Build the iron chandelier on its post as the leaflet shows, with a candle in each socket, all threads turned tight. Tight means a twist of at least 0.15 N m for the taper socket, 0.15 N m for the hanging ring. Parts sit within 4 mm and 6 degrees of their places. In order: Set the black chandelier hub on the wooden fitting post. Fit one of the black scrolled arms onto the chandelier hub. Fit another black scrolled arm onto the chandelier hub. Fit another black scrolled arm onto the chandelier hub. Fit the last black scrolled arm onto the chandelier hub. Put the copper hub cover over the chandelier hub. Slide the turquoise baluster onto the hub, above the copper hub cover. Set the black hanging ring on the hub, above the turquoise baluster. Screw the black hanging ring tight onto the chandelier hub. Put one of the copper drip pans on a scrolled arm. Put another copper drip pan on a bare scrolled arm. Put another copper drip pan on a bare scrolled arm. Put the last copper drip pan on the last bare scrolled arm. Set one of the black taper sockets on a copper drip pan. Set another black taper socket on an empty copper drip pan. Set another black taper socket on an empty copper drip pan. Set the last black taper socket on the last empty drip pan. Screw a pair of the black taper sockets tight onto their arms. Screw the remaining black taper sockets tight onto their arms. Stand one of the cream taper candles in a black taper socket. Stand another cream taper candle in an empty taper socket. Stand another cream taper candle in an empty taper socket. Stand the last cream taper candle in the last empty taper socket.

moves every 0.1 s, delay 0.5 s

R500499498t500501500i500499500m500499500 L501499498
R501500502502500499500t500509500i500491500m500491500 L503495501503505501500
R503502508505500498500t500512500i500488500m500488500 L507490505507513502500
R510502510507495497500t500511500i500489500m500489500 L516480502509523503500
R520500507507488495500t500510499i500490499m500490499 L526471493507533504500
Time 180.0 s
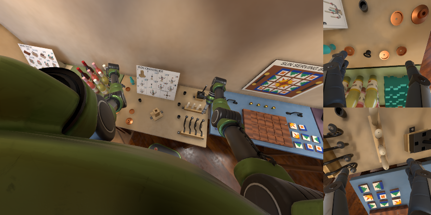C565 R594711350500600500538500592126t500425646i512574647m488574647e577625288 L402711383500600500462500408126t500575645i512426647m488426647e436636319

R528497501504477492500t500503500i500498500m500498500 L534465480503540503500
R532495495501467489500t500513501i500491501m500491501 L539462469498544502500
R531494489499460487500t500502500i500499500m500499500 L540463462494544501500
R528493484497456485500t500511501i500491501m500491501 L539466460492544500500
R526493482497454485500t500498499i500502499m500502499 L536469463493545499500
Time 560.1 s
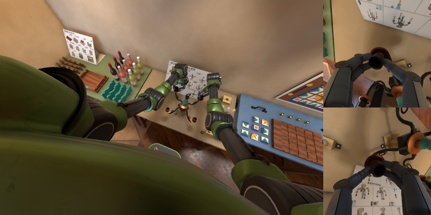C565 R588706370471596498405471492022t500480644i512519646m488518646e569629286 L535705391472596508592529473022t500520644i512480646m488482646e488630319

R497498496499571500500 L496498498499571500500
R497499497499571500500 L496498499500571501500
R497499497500571500500 L496498499500571501500
R497498497500571500500 L496499500500571501500
R497498498500571501500 L496499500500571501500
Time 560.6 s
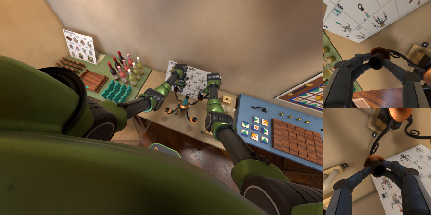C565 R588706369480595522434470569022t500480644i512519646m488518646e569630286 L534706391489595528537530412021t500520644i512481646m488483646e488630318

R497498498500571501500 L497499501500571501500
R497498499500571501500 L497498501500571501500
R497498500500571500500 L498498501500571500500
R498498500500572500500 L499498501500571500500
R498498501501572500500 L499499501500571500500
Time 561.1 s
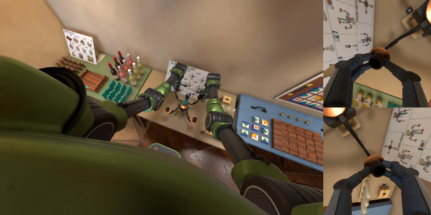C565 R587706369508595529523470593022t500480644i512519646m488518646e569630286 L534706391518595524445530422021t500520644i512481646m488483646e488630319

R499498501501572500500 L500499501501571501500
R499499502501571500500 L500499500501571501500
R500499502501571500500 L501498500501572500500
R501498502501571500500 L501498499501572500500
R501498502501572499500 L501499499501571499500
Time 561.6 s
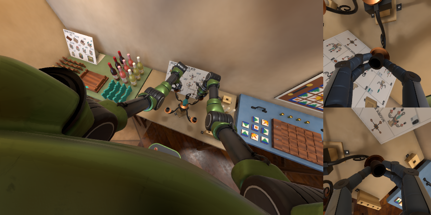C565 R587706369528596508591471531022t500480644i512519646m488518646e569629286 L534706391530595498405530504021t500520644i512481646m488483646e489629319

R502498501501571499500 L502499498501571499500
R502498501501566499500 L502499498501566499500
R501498501501558499500 L502499498500558499500t500480492m500517493
R501498501501543500500 L502499498500542499500
R500498500501525500500 L501498498500525499500
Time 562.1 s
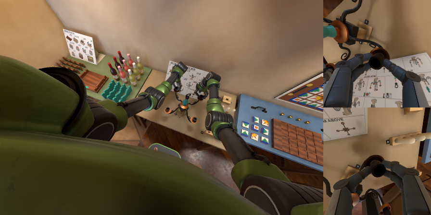C565 R586706369522595480574470440022t500480644i512519646m488518646e569629286 L534706391514595474454530583021t500520644i512481646m488483646e489629319

L500498499
Rt500522491i500481492m500481492 Lt500485495i500513495m500513495
L499499499500501500500t500487496i500512496m500511496
hold
Lt500484494i500513495m500513495
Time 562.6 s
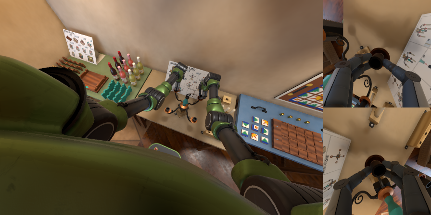C565 R587706370501596471506471405022t500480644i512519646m488519646e569629286 L534706392491596472529530591021t500519644i512481646m488483646e489629319

Lt500481493i500515494m500515494
Lt500483494i500514495m500514495
Lt500486495i500512496m500511496
R499497499
hold
hold
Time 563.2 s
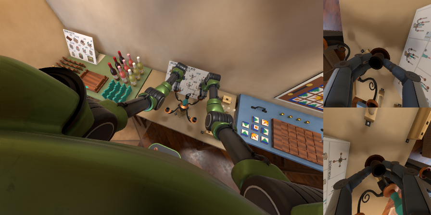C565 R587706370500596471501471404022t500480644i512519646m488518646e569629286 L534706392489596473534529589021t500520644i512480646m488482646e489629319

Rt500511497i500490497m500490497 Lt500493498i500506498m500506498
Rt500501500i500499500m500499500 Lt500501500i500501500m500501500
Rt500499500i500501500m500501500 Lt500502500i500499500m500499500
Rt500498500i500503500m500503500 Lt500503500i500498500m500497500
Rt500497499i500504499m500503499 Lt500503500i500496500m500496500
Rt500495500i500506500m500506500 Lt500505500i500495500m500493500
Rt500495500 Lt500504501i500495500m500493500
R499499498t500497501 Li500497500m500495500
Lt500502501m500498500
hold
R499499498500492500500 L499498498500492500500
R498499498500479500500 L498498498500478500500
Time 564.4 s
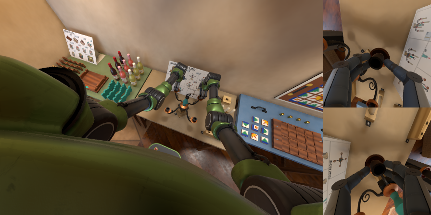C565 R587705371500596471501471404033t500474645i512525646m488524646e569629286 L534706392489596473534529589032t500525645i512475647m488476646e489629319

R498499497500461500500 L497499498500460500500
R497499496500444500500 L497499499500444500500
R497499496500432500500 L496499499500432500500
R497499496500426500500 L496499499501426500500
R498499496501424501500 L496499498501424501500
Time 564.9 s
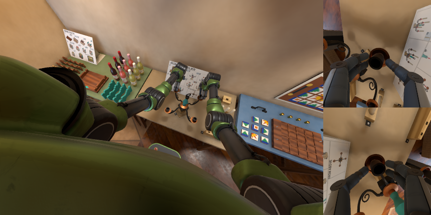C565 R586705370501596471505471404037t500472645i512527647m488526647e569629286 L534706392490596472530530591037t500528646i512473647m488473647e489629319

R498499496501423501500 L497499498501423501500
R499499496500423501500 L497499497500423501500
R500499496500423501500 L498499497500423501500
R501499496499423501500 L498499496500423501500
R501499496499423501500 L498499496500423501500
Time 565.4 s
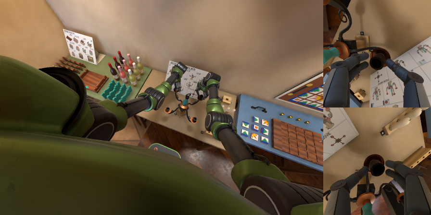C565 R586706369524595481574470440037t500472645i512527647m488526647e569630285 L534706391515595474453530583038t500528646i512473647m488473647e488630319

R501499496499423501500 L499499496500423501500
R501499496499423501500 L500499496499423501500
R502498497499423500500 L500499496499424500500
R502498498499423500500 L500499496499424500500
R502499498499423500500 L501499497499423500500
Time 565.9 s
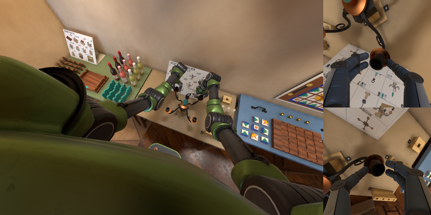C565 R587706369528595512587470538037t500472645i512527647m488526647e569630285 L534706391530595501405530496038t500528646i512473647m488473647e488630319

R502499499499423500500 L501499497499423500500
R502499499500423500500 L502499498499423500500
R501498500500423499500 L502499498499423500500
R501499500500423499500 L502499499500423500500
R500499501500423499500 L501499499500423499500
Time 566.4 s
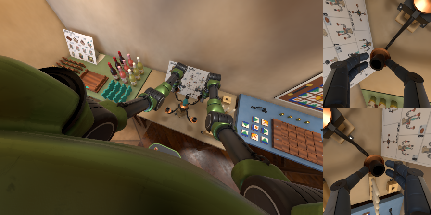C565 R588705369502595530506470595037t500472645i512527647m488526647e569629286 L534706391513595527459530414038t500528646i512473647m488473647e488630319

R500499501500428499500 L501499499500428499500
R500498500500438499500 L501499499500437499500
R500498499500454499500 L501499499500454499500
R500499499500473499500 L501499499500473499500
hold
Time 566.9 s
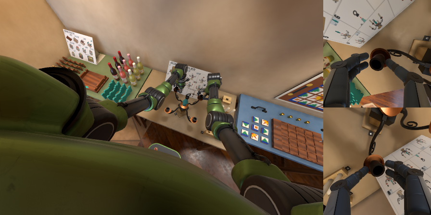C565 R588706370474595516419470550037t500472645i512527647m488526647e569629286 L534706391481595524557530424038t500528646i512473647m488473647e489629319

hold
hold
hold
hold
hold
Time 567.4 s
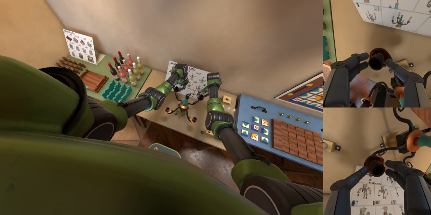C565 R588706370471596495406471485037t500472645i512527647m488526647e569629287 L535706391471596506594529480038t500528646i512473647m488473647e489629319

hold
R499499498
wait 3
Rt500505500i500495500m500495500 Lt500495500i500505500m500505500
hold
Rt500505500i500495500m500495500 Lt500495500i500505500m500505500
Rt500502500i500495500m500495500 Lt500495500i500505500m500505500
Rt500499500i500495500m500495500 Lt500495500i500505500m500505500
Rt500499500i500495500m500495500 Lt500497500i500501500m500505500
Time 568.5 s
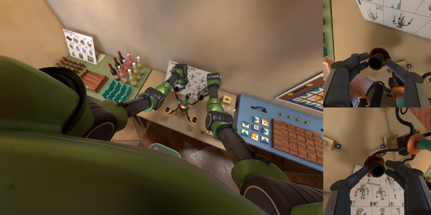C565 R588706370471596495406471483036t500473645i512526647m488526647e569629286 L535706391471596505594529482036t500527646i512474647m488474646e489629319

Ri500499500m500494500 Lt500495498i500504499m500503499
Rt500506499i500497499m500497499 Lt500486494i500511496m500509496
Rt500516494i500490496m500491496 Lt500478490i500517494m500515494
Rt500525490i500483493m500485493 L499498499t500483493i500514495m500512496
R500499498501508500500t500524489i500482492m500482492 L499498498500507500500m500512496
R499498497501521500500i500481493 L498498498500521500500
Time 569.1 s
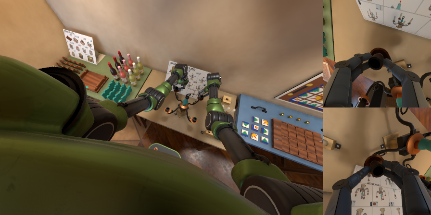C565 R588706370471596495406471483026t500475646i512519647m488518647e569629286 L535706391471596505594529482025t500521646i512478647m488480647e489629319

R499498496500538500500t500522491 L498498497501538500500
R499498496500554500500 L497498496501554500500t500483494i500515495m500513496
R498499496500565500500 L497498496500566500500t500481492i500517494m500515495
R498499496500571500500 L496498496500572500500t500478491i500518493m500516494
R497499496499573500500 L496498497499574500500t500477490i500519493m500517494
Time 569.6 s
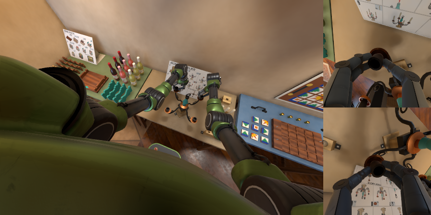C565 R587706370471596497405471491021t500479644i512518646m488517646e569630286 L535706391472596507592529474022t500519645i512480646m488481646e488629319

R497499497499574500500 L496498497499574500500
R496499497499574500500 L496498498499574500500
R496499498499574500500 L496498499500574500500
R496498498500573500500 L495498499500574501500
R497498498500573501500 L495498500500574501500
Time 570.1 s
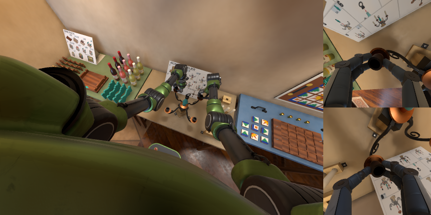C565 R587706370479595521432470567021t500479644i512518646m488517646e569630286 L534706390488595527539530413021t500519645i512480646m488481646e488630318

R497498498500569501500 L496498500500569501500
R498499498500560501500 L496498500500560501500
R498499498500545500500 L497498500500545501500
R499498498500526500500 L498498499500527501500
R499498498500512500500
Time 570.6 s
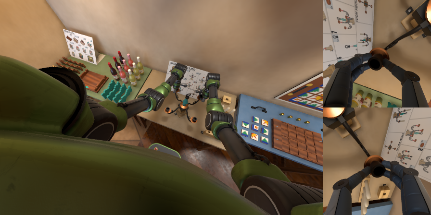C565 R587706370508595529524470593021t500479644i512518646m488517646e569629286 L534706391518595524445530422021t500519645i512480646m488481646e488630319

hold
hold
hold
R499498499500510500500 L498498498500510500500
R499498499500521500500t500521492i500480492 L498498499500521499500
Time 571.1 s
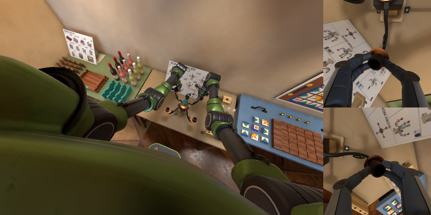C565 R587706369522596519571471564021t500479644i512518646m488517646e569629286 L533706391527596510410529467021t500519645i512480646m488481646e488630319

R499498500500534500500 L498498500500534499500
R499498500501543500500 L498499500500543500500
R499498501501549500500 L498498501501549500500
R499499501501552500500 L499498501501551500500
R499499501500553500500 L499498501501552500500
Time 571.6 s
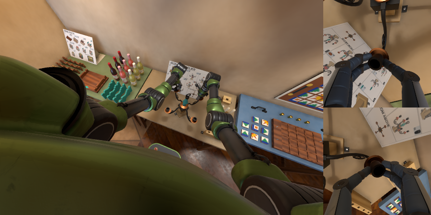C565 R587706369524596517577471557021t500479644i512518646m488517646e569629286 L533706391528596507407529476021t500519645i512480646m488481646e488630319

R499498502500552500500 L499498501500552500500
R499498501501546500500 L499499500500547500500
R499499501501538500500 L499499499500539500500
R499500499501525500500i500485494m500479491 L499499498501526500500t500479491i500520492m500517493
R498499498
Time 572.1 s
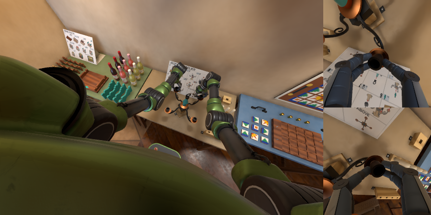C565 R587706370529596498596471497022t500479644i512518646m488517646e569629287 L533706391527596488412530537021t500519644i512480646m488481646e488630319

R498499497500506499500t500519492m500476489
L498499497500502499500
L498499497
hold
L498499497500500499500
